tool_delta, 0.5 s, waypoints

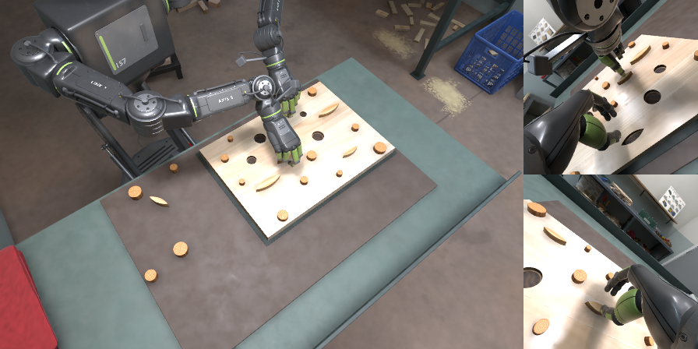R 82 861 576, 6 99 -9, 57 -11 -81, 25, tips 15 26 125, 24 66 125, 6 66 125, -10 41 66, -22 39 59. L 67 853 746, 4 100 -8, -51 9 86, 25, tips 15 -27 125, 23 -67 126, 7 -67 125, -10 -40 66, -21 -39 60. Base. Camera 937, 0 86 51, 100 0 0

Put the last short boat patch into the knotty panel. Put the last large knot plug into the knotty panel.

R339523498503501492515t500493500i500508500m500508500r500500499l500500499 L682472503498502537501t500501500m500500500r500500500l500500500 B500500500
